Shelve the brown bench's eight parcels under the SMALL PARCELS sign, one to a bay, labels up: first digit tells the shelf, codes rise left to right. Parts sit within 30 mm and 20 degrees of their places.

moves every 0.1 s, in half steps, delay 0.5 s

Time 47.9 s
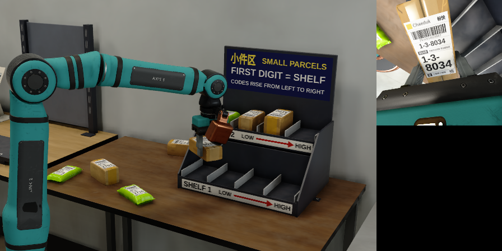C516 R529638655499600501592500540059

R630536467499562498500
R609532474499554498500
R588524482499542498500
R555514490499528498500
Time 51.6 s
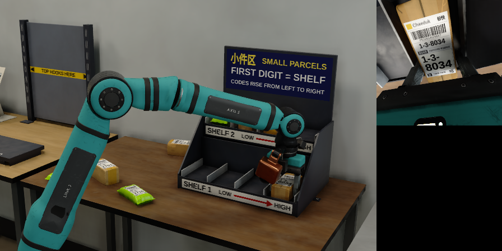C516 R585663638500600500587500450066

R393422555500418500500
R368430572500394500500
R354438580500378500500
R349446582500368500500
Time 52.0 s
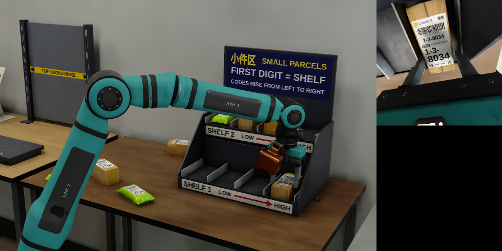C516 R585654638500600500587500451066

R345452584500364500500
R345456584500362500500
R345460589501362502500
R346466592501362502500
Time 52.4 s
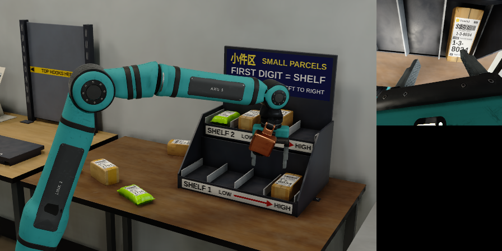C516 R570641646500600500599500489086

R349470598501362502500
R351478603503364501500
R357486611503364501500
R369500622501364502500
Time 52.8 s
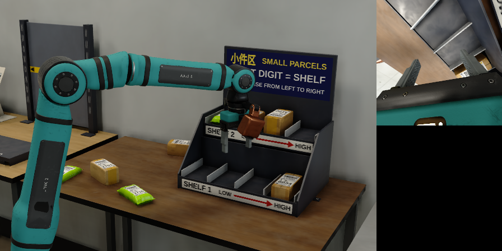C516 R545633660500600499578500562086

R381512634501362502500
R398526643501362502500
R415536651501362502500
R438546654501364502500
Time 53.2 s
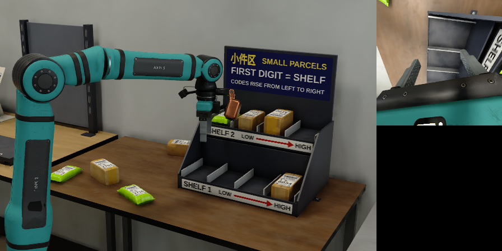C516 R520628676500600499509501600086

R458554653501364502500
R478558649503364503500
R491562645503362503500
R503562642503364501500
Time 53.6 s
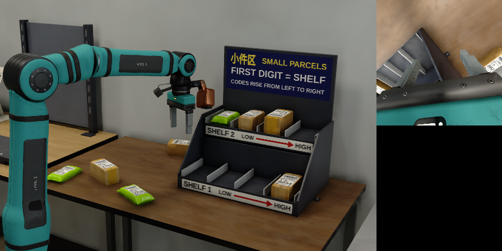C516 R500629697500600499434501575086

R510562636501368502500
R513560630501376502500
R517558620501384502500
R515550605503400501500
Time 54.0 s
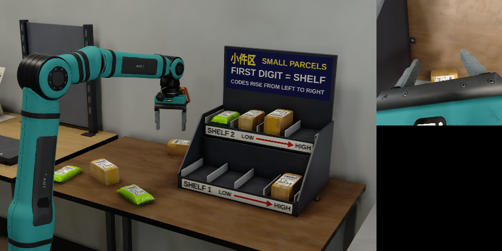C516 R491638723501600499400501505086

R514542588502418499500
R511530563502442499500
hold
R503504512
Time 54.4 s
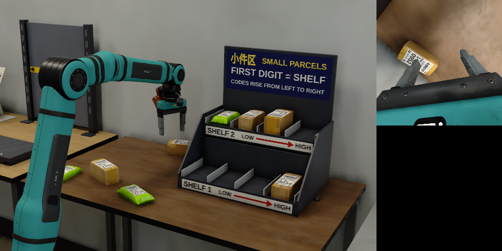C516 R492648746500600499425499434086

hold
hold
hold
hold
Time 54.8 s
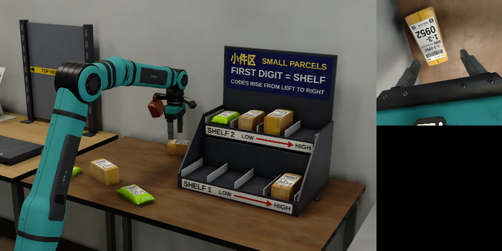C516 R494656762500600499468499405086

hold
R501498497
hold
hold
R503514497500498500500
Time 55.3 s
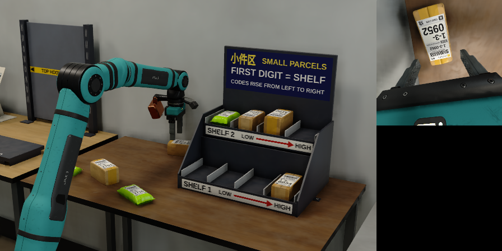C516 R495657764500600500473500404086

R502530495
R502552495
R501560497
R499556498
R499546498
R499526498
hold
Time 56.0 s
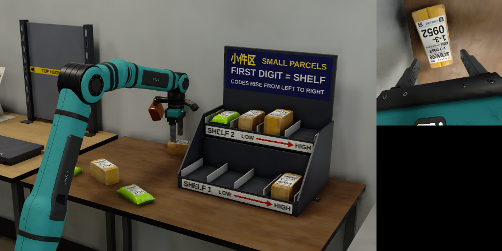C516 R495660763500600500474500403086

hold
hold
R499498498500500500460
R499498498500500500460
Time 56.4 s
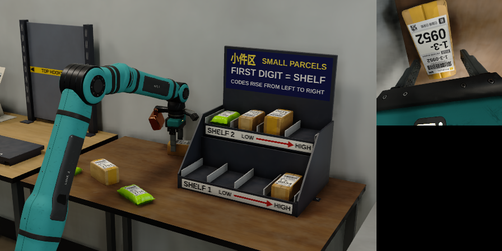C516 R495670763500600500474500403086

R499498498500500500460
R501496497500500500460
R501494497500500500490
R501486497500500500490
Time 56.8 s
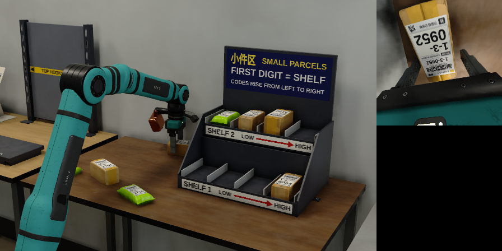C516 R495671763500600500474500403085

R499470498500500500490
R499446498
R498426495500502500500
R497418479502518499500
R494418459502540499500
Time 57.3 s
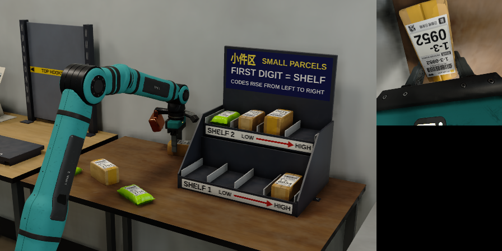C516 R496671763500600500474500403057

R492424435500570500500
R489428417500594500500
R489434404500614500500
R487436394500624500500
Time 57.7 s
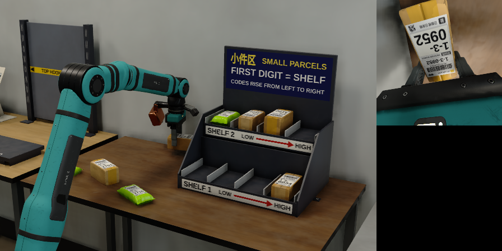C516 R495662763500600500474500404057

R488440387500632500500
R488442382500636500500
R492444376500638500500
R493444374500638500500
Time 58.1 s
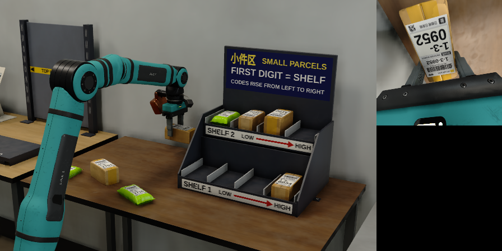C516 R494650753500600500437500422057

R497446369498636501500
R504450369497636499500
R515456365497636499500
R525460363497638499500
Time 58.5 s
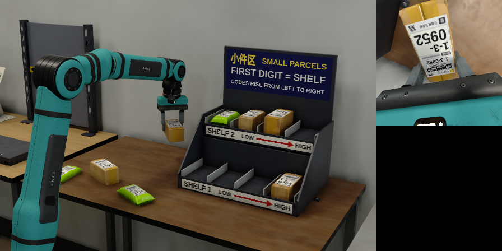C516 R492641734500600500401500488057

R542464360500638500500
R558472357498638501500
R575480360498638501500
R586490366497638499500
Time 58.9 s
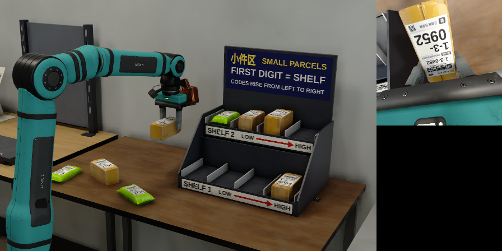C516 R492632713500600500422499563057

R591502377497638499500
R591512390497636499500
R585526411498636501500
R574538435498636501500
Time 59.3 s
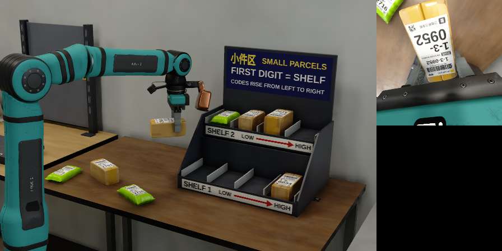C516 R499627689499600501492499600057

R558554467497636499500
R539566498497634499500
R514578531498624501500
R491582557500610500500
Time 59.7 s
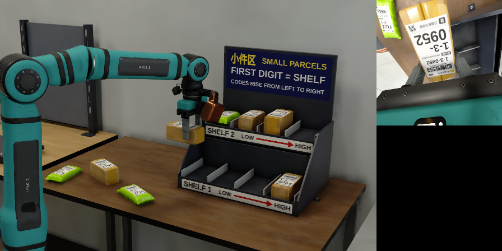C516 R513628669500600501566499575057

R475574566500590500500
R471560562502570499500
R477536541502544499500
hold
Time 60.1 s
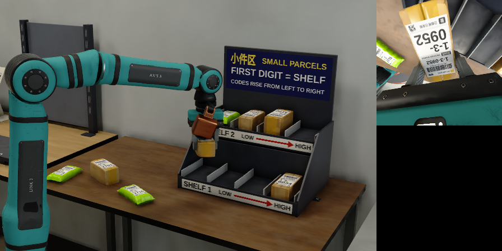C516 R523637664500600500600500505057

hold
hold
hold
R500496500500500500500
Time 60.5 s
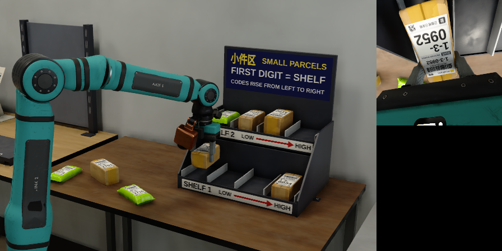C516 R520650674500600499589500455057

R498500501
R498510501
R496524502500502500500
R499538503
R499544503
R498540501
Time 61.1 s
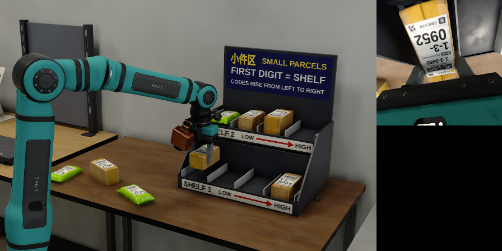C516 R519651676500600500587500450057

R497530499
R497516499
hold
hold
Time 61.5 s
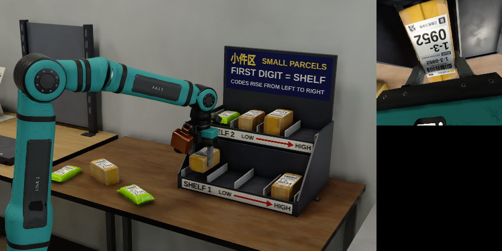C516 R519654676500600500586500450057

hold
hold
hold
R496498500
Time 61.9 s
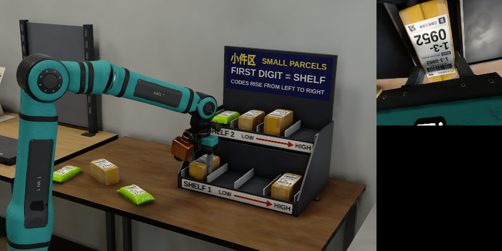C516 R519661676500600500586500449057

hold
hold
R498498501500500500514
R498498501500500500506
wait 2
R497490499
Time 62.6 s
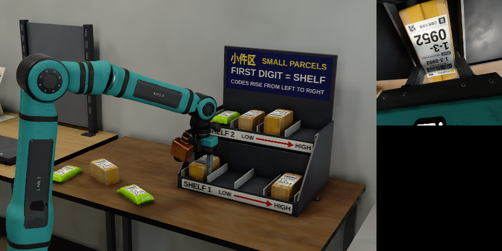C516 R519661676500600500586500449057

R497478499
R497456499
R497434499
R492424493500494500500
R481432482500486500500
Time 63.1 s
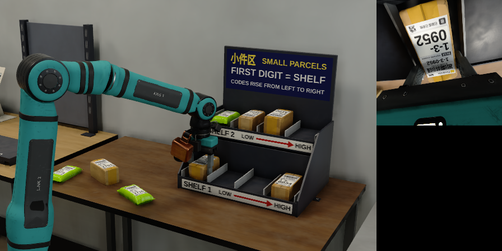C516 R519661676500600500586500449063

R460448479500474500521
R431466483500464500500
R403482494500454500500
R377494506500448500500
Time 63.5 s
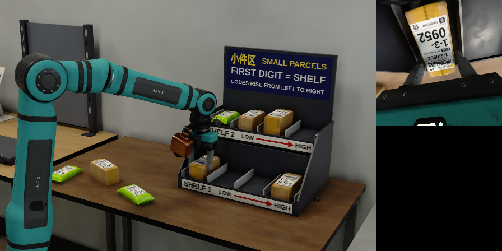C516 R519656676500600500586500449063

R359504514500442500500
R347512522500440500500
R338516526500438500500
R333520528501436502500
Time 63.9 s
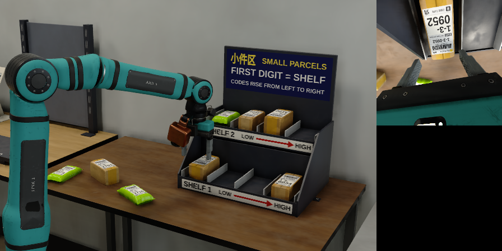C516 R514646674500600500592500460084

R333522530501436502500
R336524531501438502500
R342524530501442502500
R352524528501444502500
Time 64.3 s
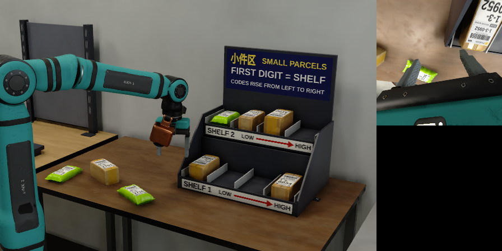C516 R492646676500600500600500491084

R370520524501450502500
R391518521501456502500
R423512515501470502500
R456506509501482502500
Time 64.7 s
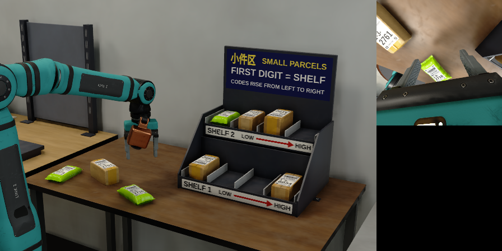C516 R465650681501600500596499528084

hold
hold
hold
hold
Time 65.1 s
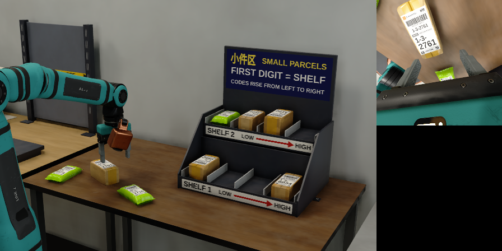C516 R442654685501600500583499555084

hold
R501514497
R502532499
R504554498
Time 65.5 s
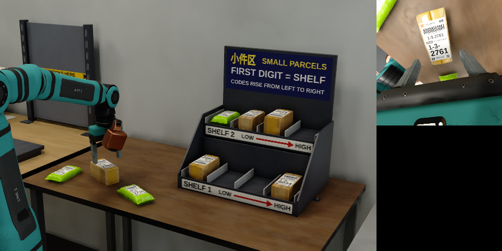C516 R436655687500600500579500562084

R502564499
R501560497
R499548498
R499528498
hold
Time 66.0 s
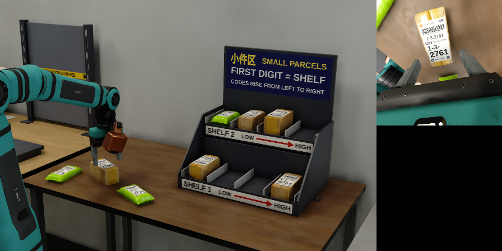C516 R437658687500600500579500562084

hold
hold
R499498498500502500460
R499498498500502500460
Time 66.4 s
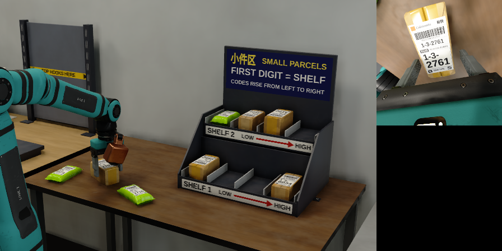C516 R437668687500600500579500562084

R499498498500500500460
R499498498500500500490
R499496498500500500490
R499486498500500500490
